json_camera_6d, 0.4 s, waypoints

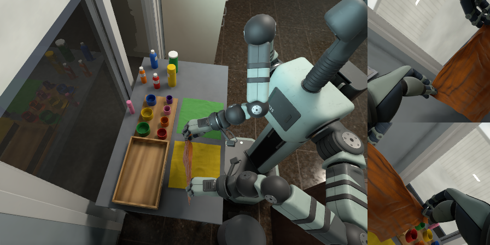R 21 58 780, -36 49 80, -93 -12 -34, 0, tips 13 38 103, 17 50 106, 3 46 104, -11 42 102. L 29 220 691, -35 45 82, 93 20 30, 0, tips 12 -34 106, 16 -44 106, 2 -42 107, -10 -38 103. Base. Camera 971, 1 -50 -87
{"right": {"position": [0.021, 0.058, 0.780], "rotation": [0.073, 0.865, -0.496, -0.931, -0.119, -0.345], "gripper": 0.000, "thumb": [0.013, 0.038, 0.103], "index": [0.017, 0.050, 0.106], "middle": [0.003, 0.046, 0.104], "ring": [-0.011, 0.042, 0.102]}, "left": {"position": [0.029, 0.220, 0.691], "rotation": [0.029, -0.872, 0.489, 0.935, 0.197, 0.295], "gripper": 0.000, "thumb": [0.012, -0.034, 0.106], "index": [0.016, -0.044, 0.106], "middle": [0.002, -0.042, 0.107], "ring": [-0.010, -0.038, 0.103]}, "base": [0.000, 0.000, 0.000]}

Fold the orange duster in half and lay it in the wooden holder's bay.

{"right": {"position": [0.021, 0.058, 0.780], "rotation": [0.073, 0.865, -0.496, -0.931, -0.119, -0.344], "gripper": 0.000, "thumb": [0.015, 0.052, 0.097], "index": [0.017, 0.036, 0.101], "middle": [0.003, 0.043, 0.102], "ring": [-0.011, 0.043, 0.102]}, "left": {"position": [0.029, 0.220, 0.691], "rotation": [0.030, -0.872, 0.489, 0.935, 0.197, 0.294], "gripper": 0.001, "thumb": [0.015, -0.061, 0.096], "index": [0.016, -0.028, 0.100], "middle": [0.004, -0.032, 0.102], "ring": [-0.010, -0.038, 0.103]}, "base": [0.018, 0.006, -0.041]}
